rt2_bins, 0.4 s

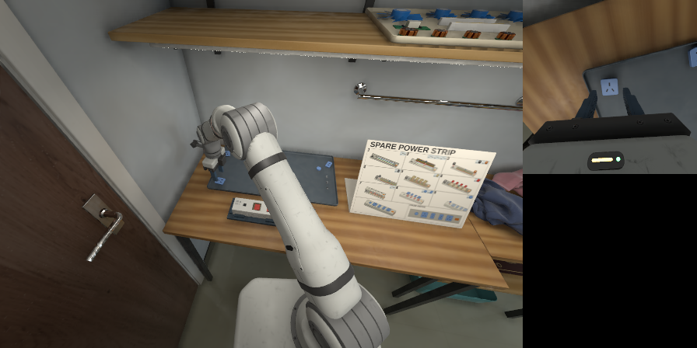R 600 369 57, 0 0 -100, 96 -28 0, 47. Base. Camera 3 153 726, 67 2 -74, 4 -100 0

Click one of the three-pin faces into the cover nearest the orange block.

0 127 127 114 128 128 128 145 128 128 128
